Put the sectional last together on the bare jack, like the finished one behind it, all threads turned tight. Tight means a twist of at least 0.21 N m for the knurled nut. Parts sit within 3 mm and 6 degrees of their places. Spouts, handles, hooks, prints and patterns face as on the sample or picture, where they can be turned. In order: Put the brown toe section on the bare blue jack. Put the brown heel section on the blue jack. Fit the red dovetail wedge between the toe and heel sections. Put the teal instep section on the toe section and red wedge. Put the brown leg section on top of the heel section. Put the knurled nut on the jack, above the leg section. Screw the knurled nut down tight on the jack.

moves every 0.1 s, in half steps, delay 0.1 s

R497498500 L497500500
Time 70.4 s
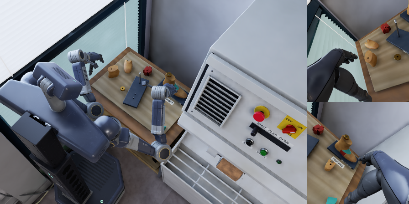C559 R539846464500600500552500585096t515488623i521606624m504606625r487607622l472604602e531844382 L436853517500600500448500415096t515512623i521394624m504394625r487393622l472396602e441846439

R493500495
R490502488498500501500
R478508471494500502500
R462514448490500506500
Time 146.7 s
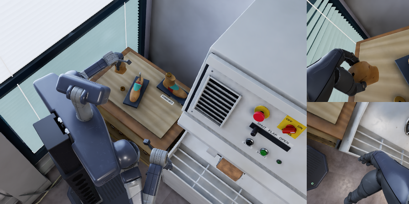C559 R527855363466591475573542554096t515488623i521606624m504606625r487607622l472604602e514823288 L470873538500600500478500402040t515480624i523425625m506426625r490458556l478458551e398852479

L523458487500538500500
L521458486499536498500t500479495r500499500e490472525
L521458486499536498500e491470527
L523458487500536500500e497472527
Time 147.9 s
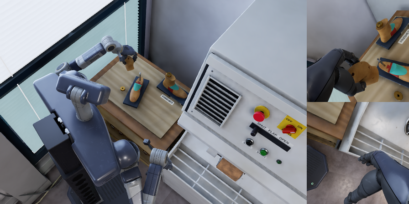C559 R527855363466591475573542554096t515488623i521606624m504606625r487607622l472604602e514823288 L485853530500600501414500450040t514480624i523425625m506426625r490457556l478458551e398836494

L522498486499536498500
L522498486499536498500
L523498487500536500500
L523498487500536500500e519484519
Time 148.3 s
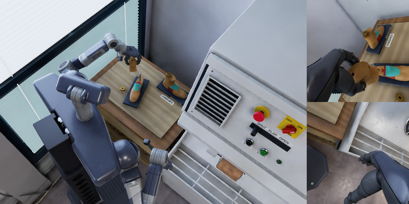C559 R527855363466591475573542554096t515488623i521606624m504606625r487607622l472604602e514823288 L491853527500600500403500476040t514480624i523425625m506426625r490457556l478458551e401835497

L523498487502536499500e519482519
L521498486502536499500
L521498486500536500500
L523498487500536500500
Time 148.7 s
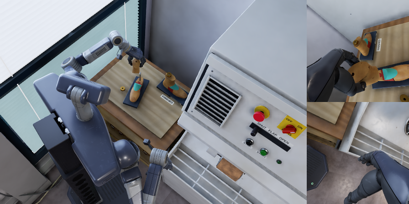C559 R527855363466591475573542554096t515488623i521606624m504606625r487607622l472604602e514823288 L497853525500600501400500508040t514480624i523425625m506426625r490457556l478458551e406832501

L521504488500532500500
L516512490500526500500t502479496
L508512493500516500500
L502510495500508500500
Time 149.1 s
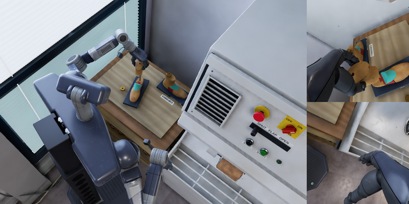C559 R527855363466591475573542554096t515488623i521606624m504606625r487607622l472604602e514823288 L501854523500600501405500530040t514480624i523425625m506426625r490457556l478458551e413830504

hold
L499500498
hold
hold
L498500501
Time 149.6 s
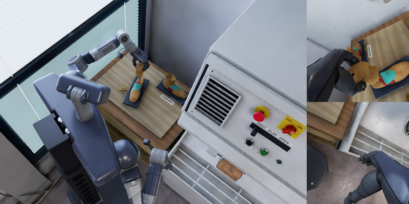C559 R527855363466591475573542554096t515488623i521606624m504606625r487607622l472604602e513823288 L502856522500600501406500535040t514481624i523425625m506426625r490457556l478458551e414830504

L498504501498498501500
L500506500
L500506500
L497504499
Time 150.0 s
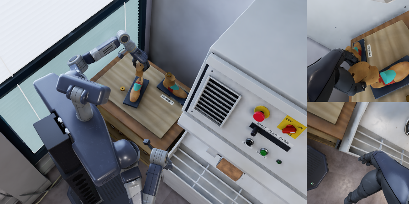C559 R527855363466591475573542554096t515488623i521606624m504606625r487607622l472604602e514823288 L502857522500600500406500535040t514481624i523425625m506426625r490457556l478458551e414831503

L497504499
L497506499
hold
Lt502478495m501509498
